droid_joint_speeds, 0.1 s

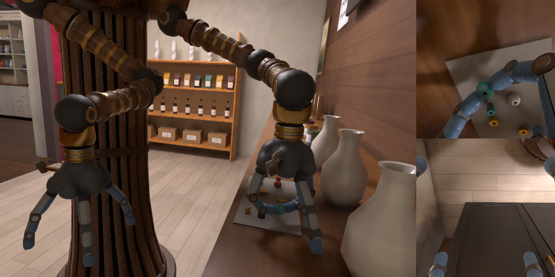R joints -70 57 107 106 127 85 47, 572 -165 902, 0 0 -100, 0 100 0, 195, tips 0 -110 179, 109 0 179, 0 109 179, -109 0 179. L joints 33 67 -88 68 68 -83 111, 808 229 974, 0 0 -100, -25 -97 0, 20, tips 0 21 160, 131 0 169, 0 -18 158, -133 0 168. Torso joints 522. Base. Camera 1189 -190 1273, -84 49 -23, 49 87 5

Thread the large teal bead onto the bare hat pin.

[-0.01, 0.00, 0.00, 0.01, 0.00, 0.00, 0.00, 0.00, 0.000, 0.000, 0.000, 0.000, 0.000, 0.000, 0.000, 0.000, 0.000, 0.000, 0.000, 0.000, 0.47, 0.08, -0.01, 0.69, 0.03, -0.27, 0.24, 0.92, 0.000, 0.000, 0.000, -0.025, 0.000, 0.017, 0.000, 0.000, 0.000, 0.018, 0.000, 0.013, -0.002, 0.000, 0.000, 0.00]
